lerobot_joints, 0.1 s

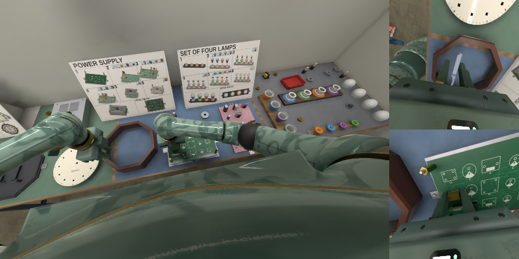R joints 39 3 -74 85 72 -113 109, 333 39 21, -1 0 -100, 0 -100 0, 30. L joints 40 66 -63 123 90 -98 -6, 328 305 110, -1 1 -100, 100 1 -1, 23. Torso joints 423. Base. Camera 101 -13 628, 44 -9 -89, -21 -98 0
{"right_j1.pos": 39.1, "right_j2.pos": 3.3, "right_j3.pos": -74.2, "right_j4.pos": 85.1, "right_j5.pos": 72.2, "right_j6.pos": -112.9, "right_j7.pos": 109.3, "right_grip.pos": 27, "left_j1.pos": 39.5, "left_j2.pos": 65.9, "left_j3.pos": -63.0, "left_j4.pos": 122.5, "left_j5.pos": 90.5, "left_j6.pos": -98.4, "left_j7.pos": -5.6, "left_grip.pos": 21, "t1.pos": 423.0, "forward.pos": 0.0, "left.pos": 0.0, "turn_left.pos": 0.0}

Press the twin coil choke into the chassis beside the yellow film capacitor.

{"right_j1.pos": 39.1, "right_j2.pos": 3.4, "right_j3.pos": -74.1, "right_j4.pos": 85.2, "right_j5.pos": 72.3, "right_j6.pos": -112.9, "right_j7.pos": 109.3, "right_grip.pos": 36, "left_j1.pos": 39.5, "left_j2.pos": 65.9, "left_j3.pos": -63.0, "left_j4.pos": 122.5, "left_j5.pos": 90.5, "left_j6.pos": -98.5, "left_j7.pos": -5.6, "left_grip.pos": 21, "t1.pos": 423.1, "forward.pos": 0.0, "left.pos": 0.0, "turn_left.pos": 0.0}
